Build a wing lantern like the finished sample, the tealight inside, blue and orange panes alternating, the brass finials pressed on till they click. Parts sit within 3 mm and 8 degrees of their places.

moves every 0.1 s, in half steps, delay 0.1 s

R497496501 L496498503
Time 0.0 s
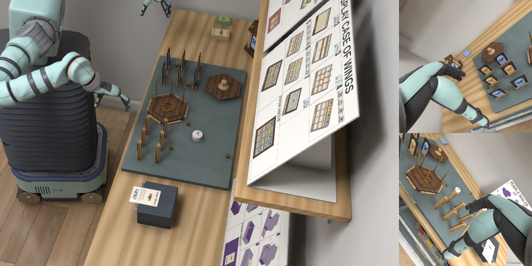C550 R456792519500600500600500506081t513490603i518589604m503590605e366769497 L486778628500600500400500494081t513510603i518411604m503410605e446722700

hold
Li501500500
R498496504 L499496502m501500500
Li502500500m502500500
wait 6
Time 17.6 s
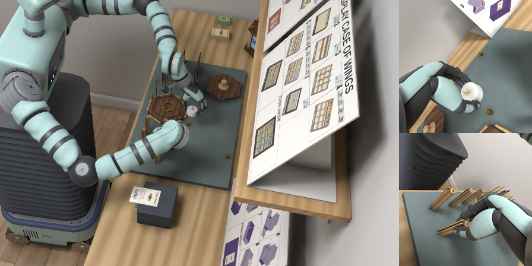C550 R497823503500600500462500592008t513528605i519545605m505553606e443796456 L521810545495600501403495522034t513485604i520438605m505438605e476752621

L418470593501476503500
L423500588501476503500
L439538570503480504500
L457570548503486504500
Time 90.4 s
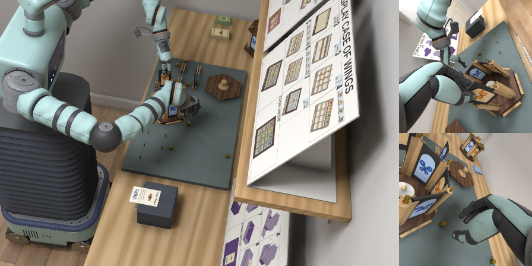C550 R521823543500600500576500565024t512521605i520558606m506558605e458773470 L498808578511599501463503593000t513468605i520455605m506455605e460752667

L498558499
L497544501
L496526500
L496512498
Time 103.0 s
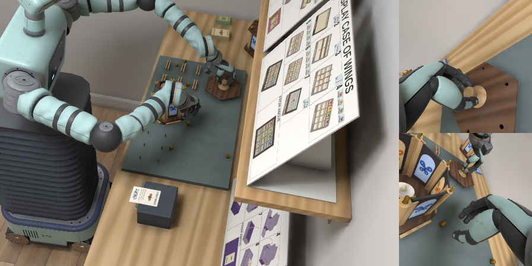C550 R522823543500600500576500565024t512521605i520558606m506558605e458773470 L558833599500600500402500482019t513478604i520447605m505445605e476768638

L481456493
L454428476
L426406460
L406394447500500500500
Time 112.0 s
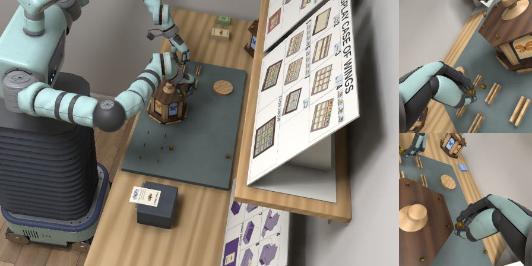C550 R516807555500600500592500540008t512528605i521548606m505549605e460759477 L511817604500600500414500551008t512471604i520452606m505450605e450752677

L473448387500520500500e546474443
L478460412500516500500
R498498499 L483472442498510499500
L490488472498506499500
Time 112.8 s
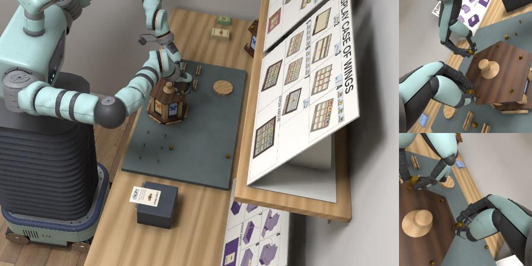C550 R515807556500600500594500535008t512528605i521548606m505549605e461758479 L506807581500600500423500564008t512471604i520452606m505450605e461746663

hold
R496496498 L497496501
L497498501
R495504502498500504500 L496506500495500502500
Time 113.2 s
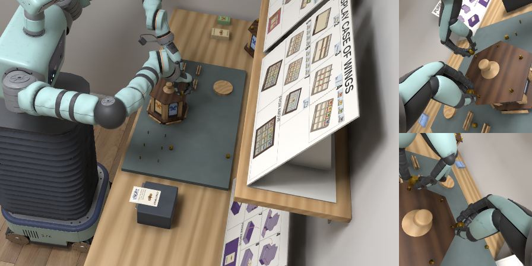C550 R515807555500600500594500535008t512528605i521548606m505549605e461758479 L506807581500600500423500564008t512471604i520452606m505450605e461746663

R495510502497502505500 L495512502489500503500
R495510502 L496512503492500503500
R497508501 L497510501t500496499m500502499
R498506499 L496508498
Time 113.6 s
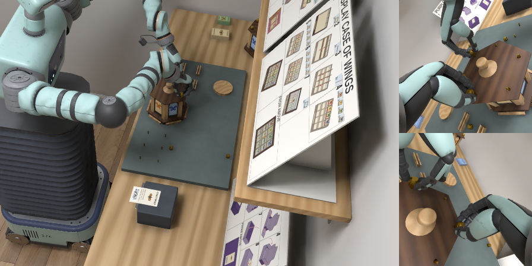C550 R514810556497600499594503534008t512528605i521548606m505549605e461758480 L505810581498600495423502564008t512471604i520452606m505450605e460749665

R496504498 L497504496
R496502498
L498498499
hold
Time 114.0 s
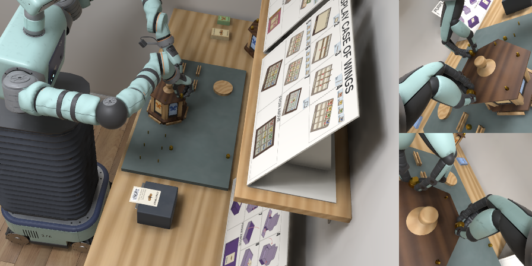C550 R514811556497600499594503534008t512528604i521549606m505549605e461759480 L505811581498600495423502564008t512471604i520452606m505450605e461749665

Rt500504499
hold
hold
R496498498t500502500i499498500 L498498499t501498500i500502500m500501500
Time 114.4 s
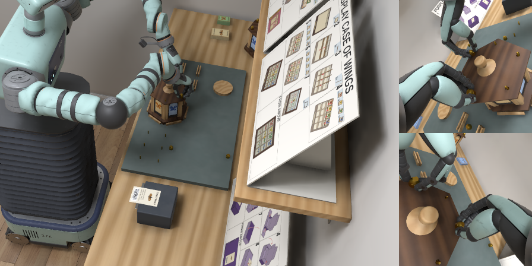C550 R514811556497600499594503534008t511529604i521549606m505549605e461759480 L505811581498600495423502564008t512471604i520452606m505450605e461749665

Rt501500500i500501500 L498500499t500499500i500501500m500501500
R498498499t501499500m500501500 Lt500501500i500499500m500499500
R498496499t501498500i500501500m500502500 L496494498t500502500i500498500m500498500
R498488499t500497500i500502500m500503500 L496488498t500502500i500497500m500497500
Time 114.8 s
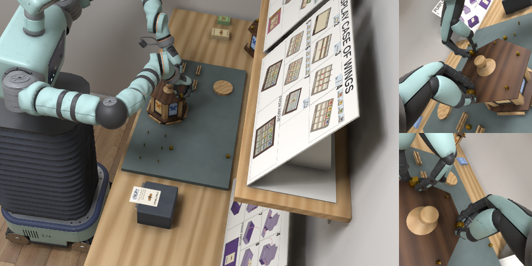C550 R514811556497600499594503534010t512527605i521550606m505550605e461759480 L505811581498600495423502564011t512473605i521451606m505449605e461749665

R499482502t500497500i500503500m500503500 L498480499t500503500i500497500m500496500
R504480502502500496500t500494500i500508499m500506500 L503478495505502498500t500506500i499491499m500493500
R512480502503498495500i499506499m500506500 L510480489511502497500i499493499m500495500
R521488502t501497500 L517488484
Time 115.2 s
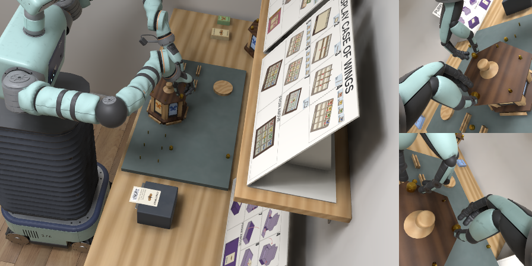C550 R515808556499600499594501534019t512523605i521555605m505555605e461758480 L506808581499600497423501564020t512477605i520445606m505444605e461748664

R523498503 L522498484t501501500
R514506503 L514506489501500498500
R504510502 L504508497
R498514499 L497512501
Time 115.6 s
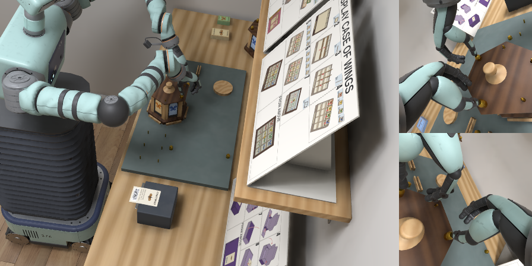C550 R519808557499600500594501535025t512520605i520558605m505558605e462759483 L510808578500600500424500565025t512480605i520442605m505442605e464748660

R499520497 L500518500
R503520499 L503518499t501500500
hold
Rt502499500
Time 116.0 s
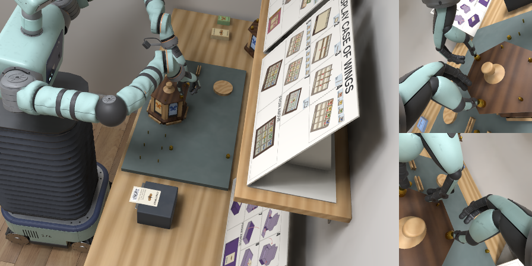C550 R519808557499600500594501535024t512521604i520558605m505558605e463760483 L509809578500600500424500565024t511479604i520442605m505442605e464748659

L504516502
Lt503500500
R501518498t502500501
R501516498i500498500m500498500 L502514501t502498500i500503500m500503500
R498504499500502496500t501502501i500496500m500496500 L499502502498498499500t501497501i500505500m500505500
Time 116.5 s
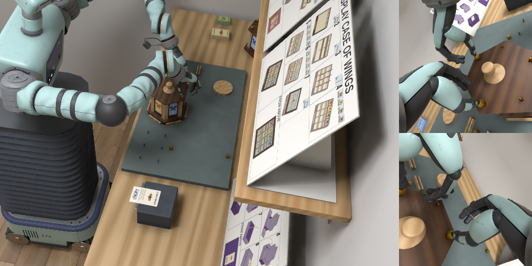C550 R519809557499600500594501535023t512521604i520557605m505557605e463760483 L509809578500600500424500565024t511479604i520442605m505443605e464748659

R492494498t500503501m500496500 L494492503i500505500
R479496496i500496500m500496500 L482492509t501497501i500505500m500505500
R467502494t500504500i500496500m500496500 L472498515t501495500i500505500m500505500
R469512495t500503500i500496500m500496500 L473510513t500495500i500505500m500505500
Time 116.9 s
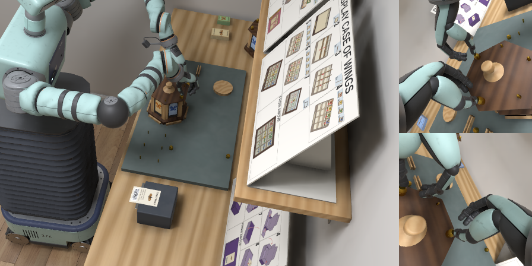C550 R516808556501600500594499534012t512528604i520552605m505552605e462759480 L507809580500600500423500564014t513475605i520449606m505449605e462747663

R479522496t501502501i500496500m500495500 L481520506t500495500i500506500m500505500
R492516498t501498500i500496500m500495500 L493514501t500495500i500506500m500505500
Rt501500500i500499500m501500500 Lt500498500i500501500m500501500
Li500501499
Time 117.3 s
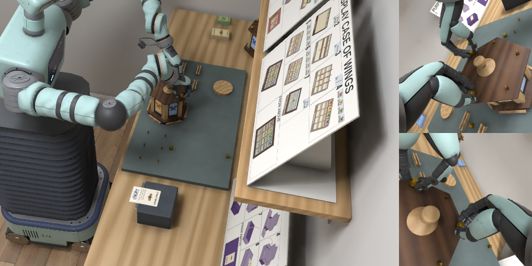C550 R514812556501600500594499534009t513527604i520549606m505548606e461760479 L505811581501600499423501564007t513472605i520453606m505452606e462749664

Lt500498499
hold
Rt500501500
R496492498 L497496501
R496488498 L497490501
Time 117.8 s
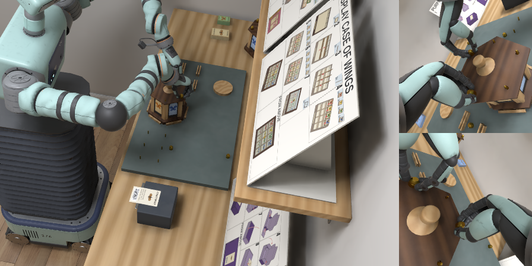C550 R514812556501600500594499534010t513527604i520550606m506550605e461760479 L505811581500600499423500564008t513472605i521452606m505451606e462749664

R497490501 L496490498
hold
Lm500502499
R496496498
hold
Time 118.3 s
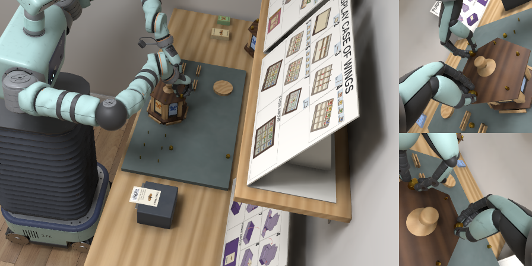C550 R514811556501600500594499534010t513527605i520550605m506550605e461760479 L505810581500600499423500564007t513472604i520453605m506452606e461748664

hold
L497498501
L496500503
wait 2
Ri500500499
R498500499t500499500i500501500m499501500 L497502501t500501500i500499500m500499500
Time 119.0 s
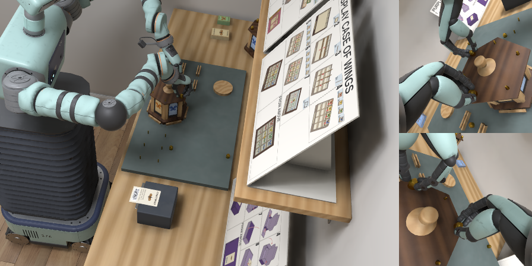C550 R514811556501600500594499534010t513528604i520550605m506550605e461760479 L505811581500600499423501564007t513471604i520452606m506452606e461748664

Rt500496500i500505500m499505500 L497500501t500505500i500494500m500494500
R498494499t500494500i500507500m500507500 L497496501t500507500i501491500m500491500
R497482496 L498484499t500507500i500491500m500492500
R497470489 L497472501500502500500t500504500i499495500
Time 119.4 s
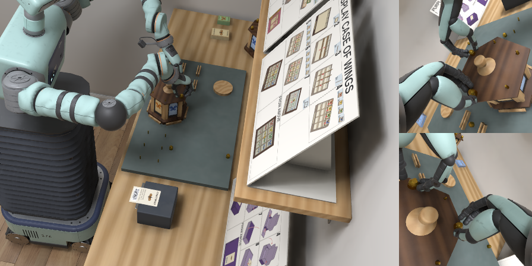C550 R514809556501600500594499534021t513523605i520557605m505556605e461759479 L505810581500600499423500564021t513477604i521444606m506444605e461748664

R492470469t500498500 L497470519500512500500
R486478443 L501478541502526501500
R485504429 L504504574502546501500
R485534420 L507534600500564500500
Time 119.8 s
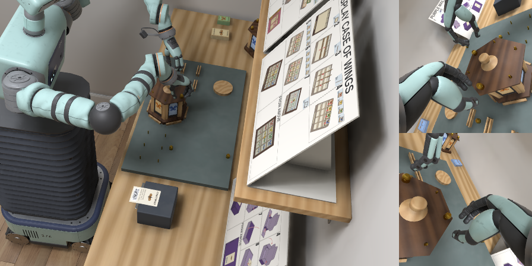C550 R512805547501600500594499534024t513521604i520558605m506557605e458757473 L505806588500600500433500575024t513479604i520442606m506442606e457747668

R486562418 L510560616500572500500
R486578418 L510576620500572500500
R486582418499500502500 L509584617500572500500
R485580420 L508580610502570501500e512556499
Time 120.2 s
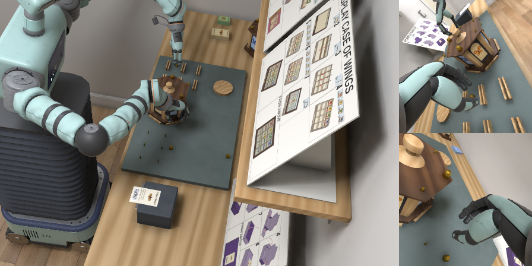C550 R509822527501600500594499534024t513521604i520558605m506557605e448767456 L508822617501600500487500599024t513479604i520442606m506442606e449762680

R487562437 L503562585502556501500e519540490
R490540459 L500540556502536501500
R493518478 L499522529502518501500
R497506494 L497510510
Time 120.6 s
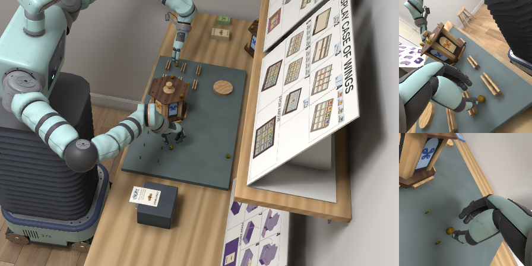C550 R508832518500600500594500534024t513521604i520558605m506557605e443771450 L509832630500600500516500599024t513479604i520442606m506442606e451768680

R498500499
L498498499
hold
hold
R497508501t500503500i500498500m500497500 L501508498t500497500i500504500m500503500
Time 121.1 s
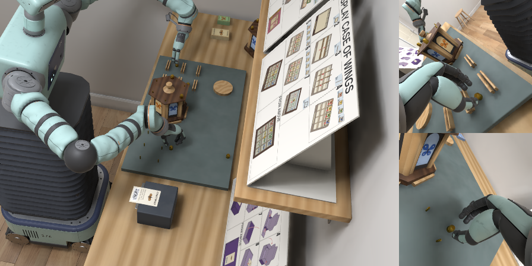C550 R508833517500600500594500534024t513521604i520558605m506557605e443772450 L509833630500600500517500599024t513479604i520442606m506442606e451769679

R496520503502498501500t500506500i500496500m500495500 L504520497t500495500i500506500m500506500
R496528503i500496500m500495500 L502526496t500495500i500506500
R497526501500500500500t500505500i500495500m500494500 L499524497t500496500i500506500m500506500
R498516499t500504500i500495500m500494500 L498514499t500496500i500506500m500506500
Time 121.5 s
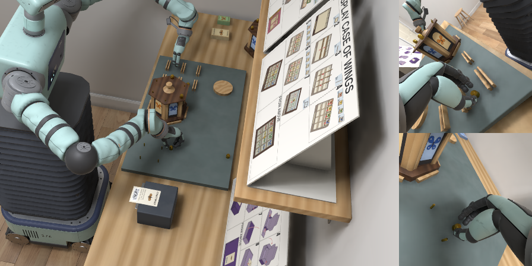C550 R508839518500600500594500535013t513526605i520553605m506552606e443775451 L510839630500600500517500599013t513474604i520449606m506448606e453772678

R498506499t500504500i500495500m500494500 L498506499t500496500i500506500m500506500
Rt499500500i500495500 Lt500501500i500501499m500506499
Rt500499500m500500499 Lt500501500
Rt500504499i499499500m500498499 Lt500496499i499504499m500501499
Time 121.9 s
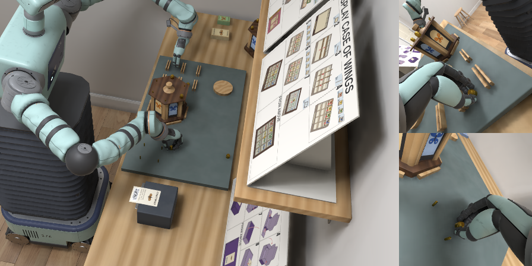C550 R507840518500600500594500535009t513527605i521549606m506548606e443776451 L510840630500600500517500599009t513474605i520451606m506453606e453772678

hold
Rt500506499
Ri500499499
R497494501t500504499 L496494498i500503499
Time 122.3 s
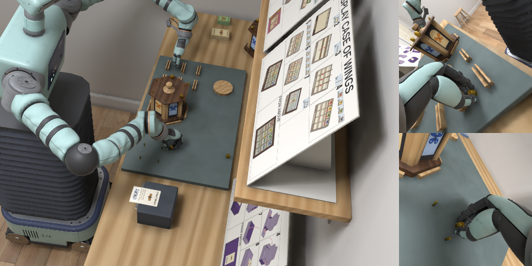C550 R508840518500600500594500535008t513528605i520550606m506548606e444776451 L510840630500600500517500599008t512474605i520452606m506453605e453772678

R494480512m499497499e511484510 L496480495
R492458529e515474515 L492458485500498500500
R486428549 L480430456500494500500
R481404567 L470406424500490500500
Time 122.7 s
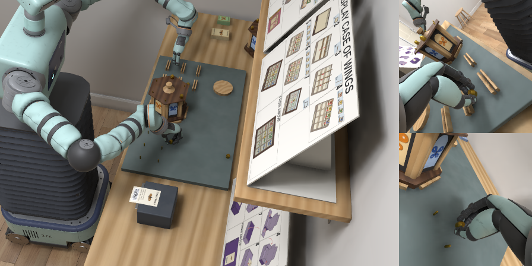C550 R507834522500600500594500535007t513528605i520550605m505547606e445773452 L509834627500600500515500599008t512473605i521452606m506453605e452770679

R480394578 L463396402500486500500
R481394580 L459396388500484500500e511450483
R481412576 L457416383499484502500t502496499e521452473
R481434571 L458440381497484501500
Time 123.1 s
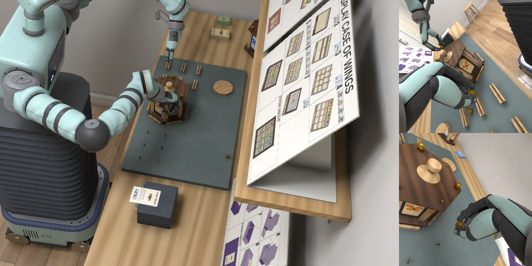C550 R502810541500600500594500535007t513529605i520550605m505547606e453759463 L500811602500600501503499600008t512473605i521452606m506453605e453757676

R485466555 L457466383498486499500
R491496536 L458486390498486499500
R493504517 L466494413498488499500
R495502504 L477496441499492502500
